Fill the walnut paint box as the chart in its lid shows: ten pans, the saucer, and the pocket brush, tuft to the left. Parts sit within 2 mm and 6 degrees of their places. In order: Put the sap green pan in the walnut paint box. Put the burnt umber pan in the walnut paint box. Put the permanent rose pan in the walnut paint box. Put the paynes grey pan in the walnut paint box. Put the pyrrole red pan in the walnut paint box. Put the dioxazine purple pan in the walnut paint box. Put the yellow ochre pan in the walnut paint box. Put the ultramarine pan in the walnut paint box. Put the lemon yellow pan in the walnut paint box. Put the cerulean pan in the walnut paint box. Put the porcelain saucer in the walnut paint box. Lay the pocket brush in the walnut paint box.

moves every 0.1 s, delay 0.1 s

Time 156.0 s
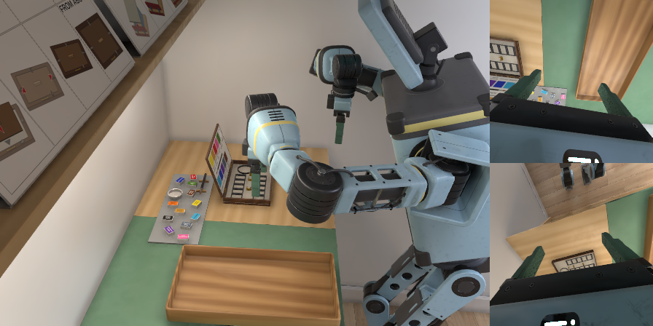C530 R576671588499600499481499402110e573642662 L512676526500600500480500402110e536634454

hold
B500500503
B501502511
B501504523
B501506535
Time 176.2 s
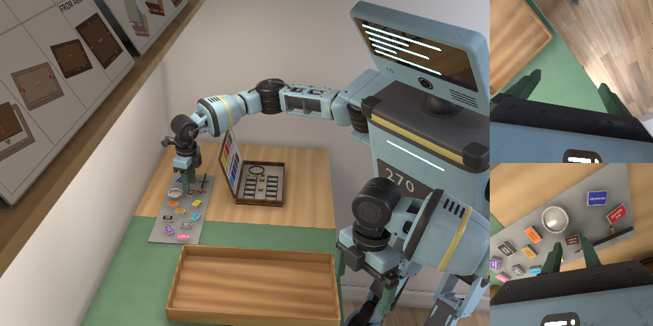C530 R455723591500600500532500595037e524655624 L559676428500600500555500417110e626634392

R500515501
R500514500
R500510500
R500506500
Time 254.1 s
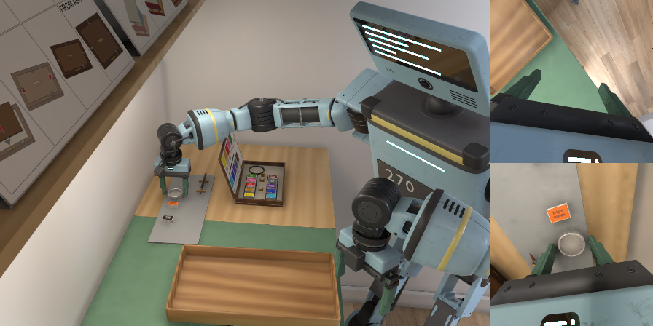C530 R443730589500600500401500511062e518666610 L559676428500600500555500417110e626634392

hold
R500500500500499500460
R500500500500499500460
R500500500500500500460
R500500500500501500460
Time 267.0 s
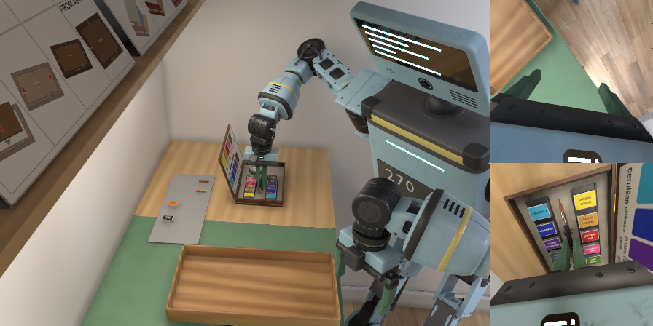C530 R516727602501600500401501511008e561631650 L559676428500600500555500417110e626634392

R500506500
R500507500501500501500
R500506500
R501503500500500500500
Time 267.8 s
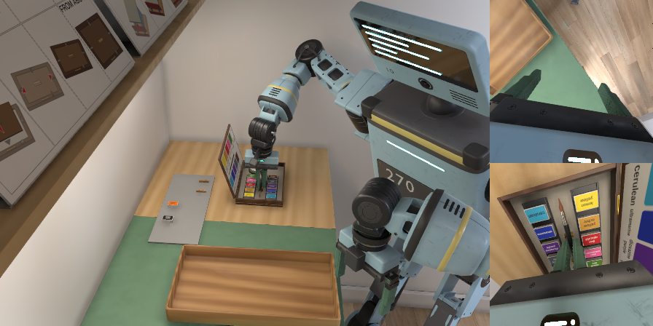C530 R516730602500600500401500511008e559632650 L559676428500600500555500417110e626634392

hold
hold
R500497500
R500492500
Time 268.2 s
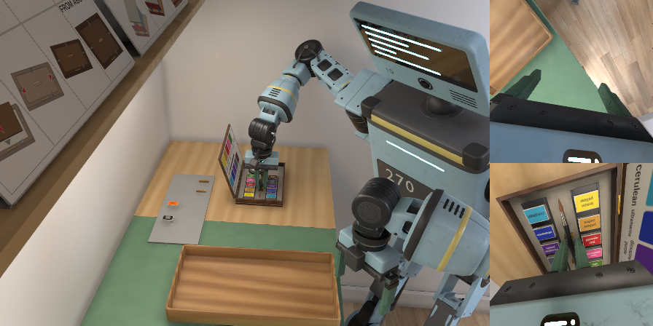C530 R516730602500600500401500511015e559632650 L559676428500600500555500417110e626634392

R500485500
R500478500
R501475496
R503475490e507499502
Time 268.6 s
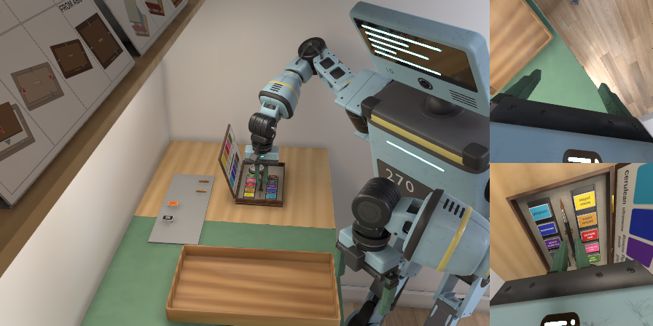C530 R516724602500600500401500511015e562630650 L559676428500600500555500417110e626634392

R506472481
R507465474
R507466475
R506475482
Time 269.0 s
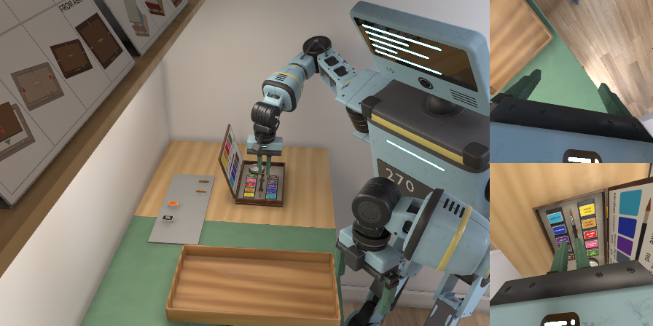C530 R519711595499600500401499511015e564629651 L559676428500600500555500417110e626634392

R503486489
hold
R500499499
hold
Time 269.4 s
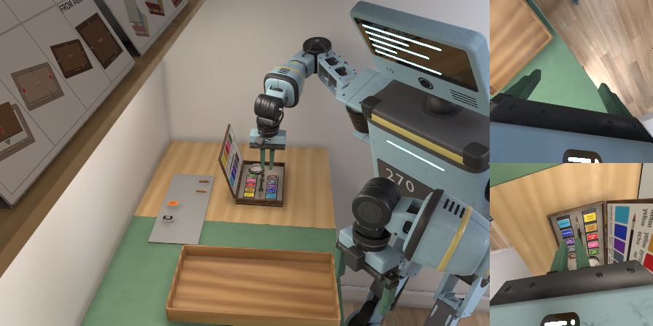C530 R520704589500600500401500511015e563629651 L559676428500600500555500417110e626634392

hold
R499493497500500500540
R499486493500500500540
R499482491500500500540
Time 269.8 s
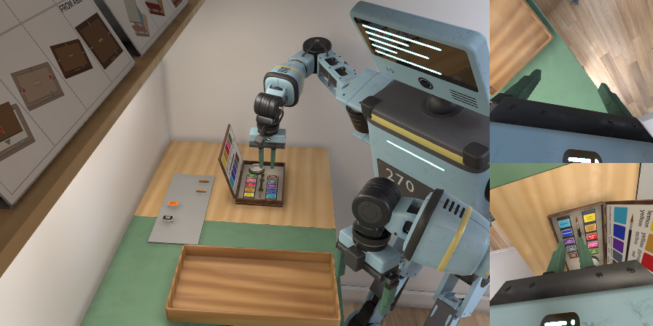C530 R520702589500600500401500511030e563629651 L559676428500600500555500417110e626634392

R499481491500500500540
R500485492500500499540
R500490495500500499540
R499495498500500500529
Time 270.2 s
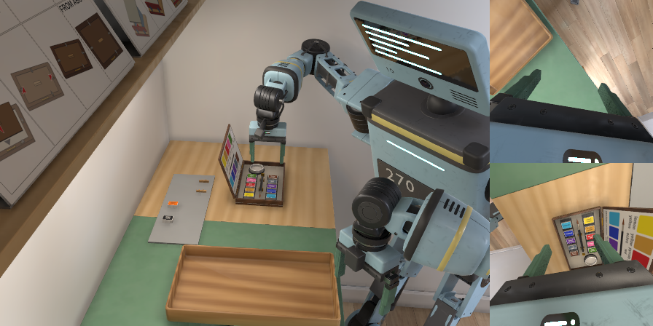C530 R520694585500600500401500510088e561631650 L559676428500600500555500417110e626634392

R500498499
hold
R500500500
hold
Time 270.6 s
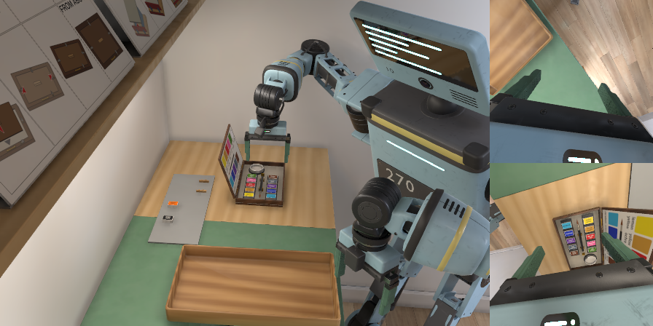C530 R520694585500600501401500510109e560631650 L559676428500600500555500417110e626634392

hold
hold
hold
hold
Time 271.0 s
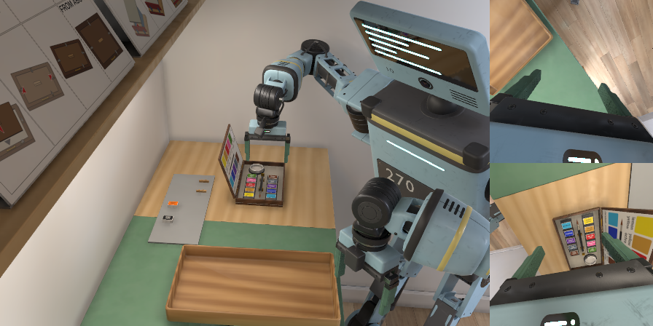C530 R520694585500600500401500510109e560631650 L559676428500600500555500417110e626634392

hold
hold
hold
hold
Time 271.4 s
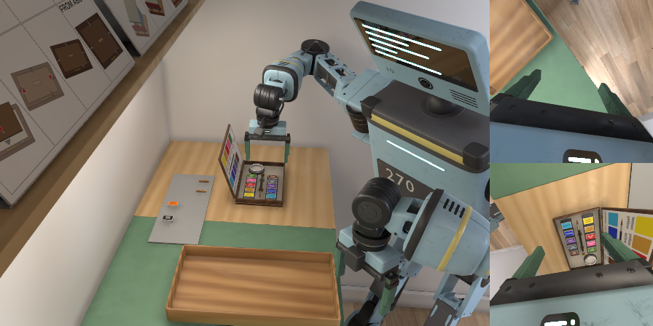C530 R520694585500600500401500510109e560631650 L559676428500600500555500417110e626634392

done
